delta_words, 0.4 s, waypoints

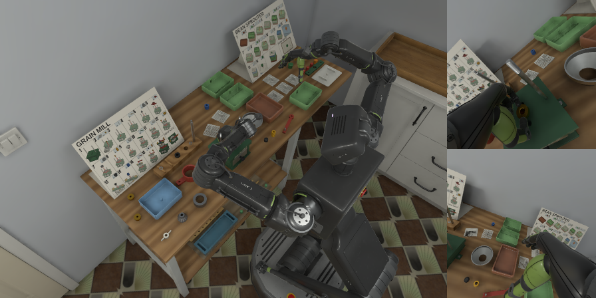R 275 971 1099, -20 97 -16, -62 0 79, 96, tips 15 -12 123, 21 106 124, 4 106 125, -13 107 122, -28 104 102. L 12 1202 901, 1 100 -1, 74 -2 -68, 14, tips 17 -26 107, 17 -65 108, 6 -45 63, -10 -43 56, -22 -42 51. Base. Camera 1287, -1 81 59, 100 1 0

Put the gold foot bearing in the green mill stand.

R right 0 L left 1 down 7 tipaway 1 close 14t500493496i501509496m500500500r500501500l500500500 B500500500
